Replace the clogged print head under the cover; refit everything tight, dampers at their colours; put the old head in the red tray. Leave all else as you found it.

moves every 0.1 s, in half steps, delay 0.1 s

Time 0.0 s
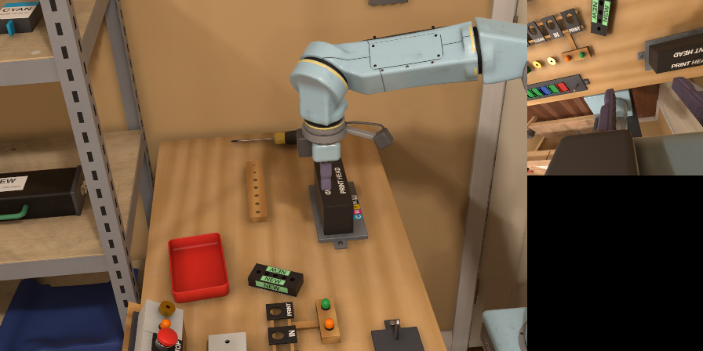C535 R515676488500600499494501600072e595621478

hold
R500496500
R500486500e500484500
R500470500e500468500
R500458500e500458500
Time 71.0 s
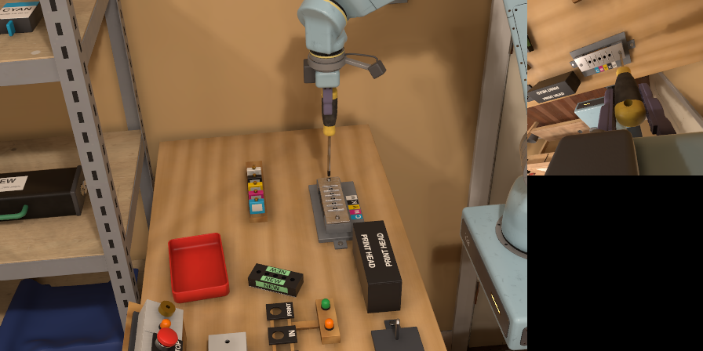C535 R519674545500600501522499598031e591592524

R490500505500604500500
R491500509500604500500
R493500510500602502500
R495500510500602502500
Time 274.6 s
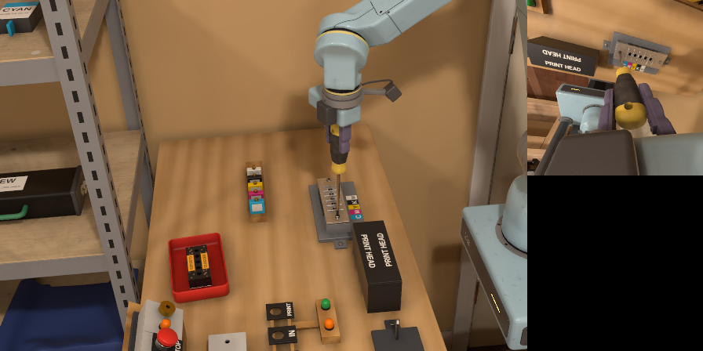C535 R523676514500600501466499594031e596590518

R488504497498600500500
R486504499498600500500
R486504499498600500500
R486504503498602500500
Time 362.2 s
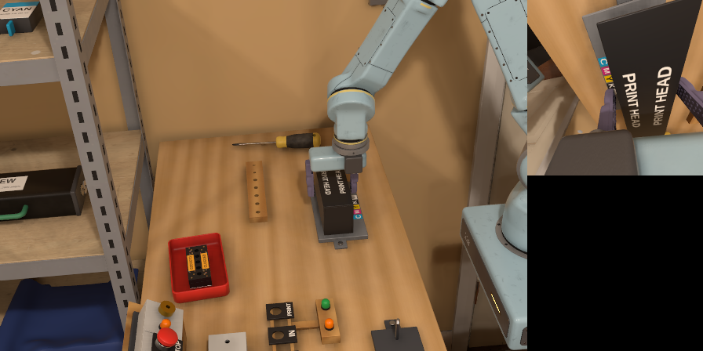C535 R529711533500600500400500494072e581597535

R506436504
R523434509
R537440516
R539452516
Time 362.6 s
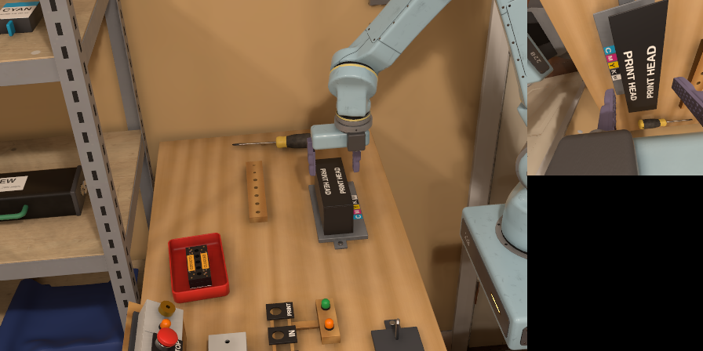C535 R533698535500600500400500494072e595592530

R529466512
R514484507
hold
R500500500
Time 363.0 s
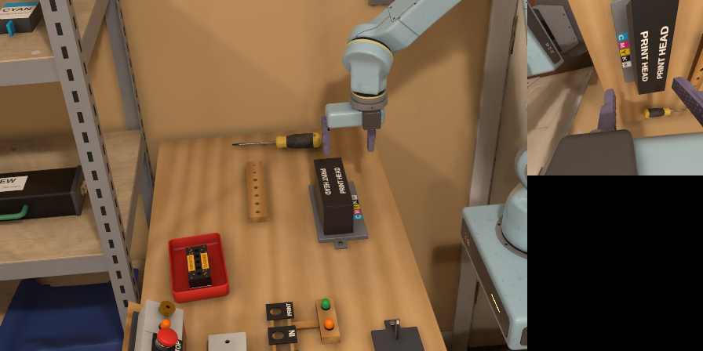C535 R538691537500600500400500494072e600590527

hold
hold
hold
hold
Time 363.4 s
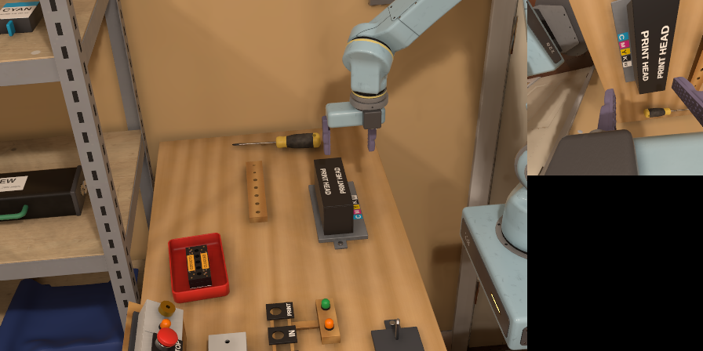C535 R538691537500600500400500494072e600590527

hold
hold
hold
hold
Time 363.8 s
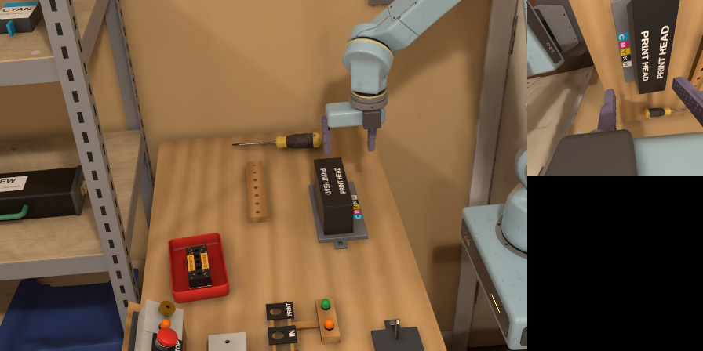C535 R538691537500600500400500494072e600590527

done
